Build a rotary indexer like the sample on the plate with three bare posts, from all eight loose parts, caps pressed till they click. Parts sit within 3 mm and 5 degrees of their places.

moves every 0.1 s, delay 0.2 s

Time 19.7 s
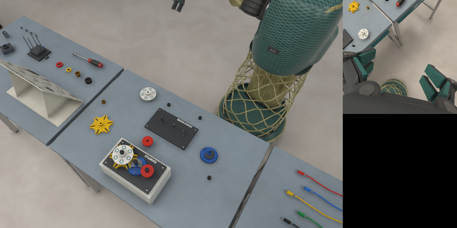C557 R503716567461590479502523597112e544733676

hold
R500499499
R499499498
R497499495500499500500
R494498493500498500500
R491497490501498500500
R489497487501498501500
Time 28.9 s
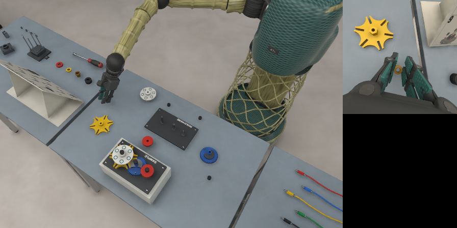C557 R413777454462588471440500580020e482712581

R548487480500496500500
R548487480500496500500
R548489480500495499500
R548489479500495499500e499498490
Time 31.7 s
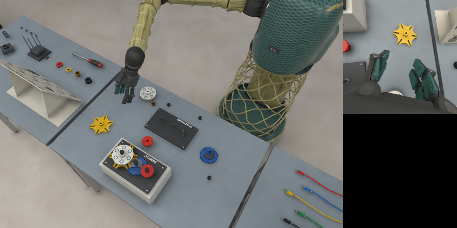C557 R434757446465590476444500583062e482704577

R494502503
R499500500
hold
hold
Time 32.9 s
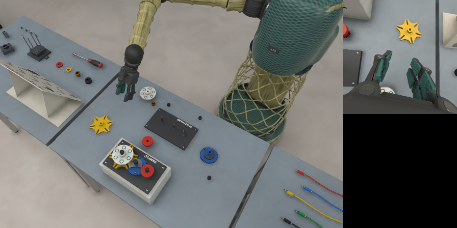C557 R440762450471590467425500566050e483707586

R518506503500482500500
R518506503500482500500
R518506503499482500500
R518506504499482499500e502507511
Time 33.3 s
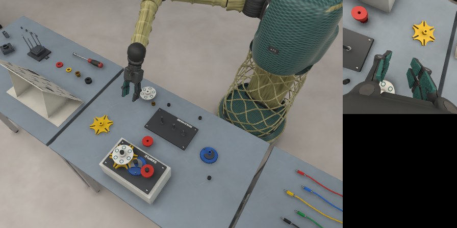C557 R447765451481590461410500543050e484708591

R518506504500482499500e501508507
R517506503500482500500
R517506502499482500500
R518507503499482500500
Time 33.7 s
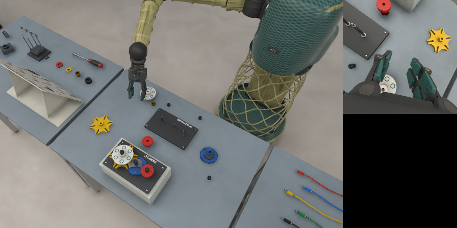C557 R455767452493590456401500517050e485711595

R518506503500482500500
R518507503500482500500
R517507503500482500500
R517508503500482499500
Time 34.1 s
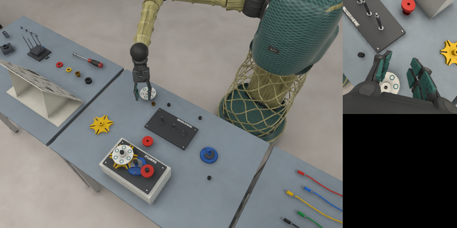C557 R462771454504589455401500490050e485712597

R517508503499483499500
R516508502499485500500
R514509502500489500500
R512510500501493500500
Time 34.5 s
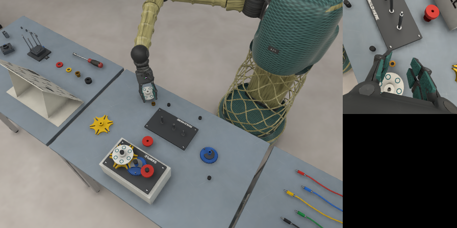C557 R469774455515589457406499465050e485714598

R507506500
R502501500
hold
hold
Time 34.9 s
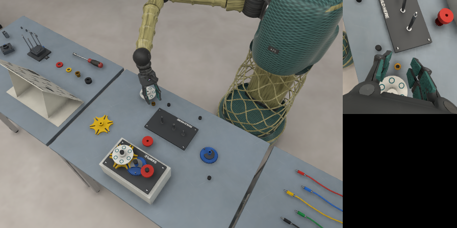C557 R472777455518589459409500459050e485714597

R501507498
R501514497
R502516497e500510498
R502514497e500508499
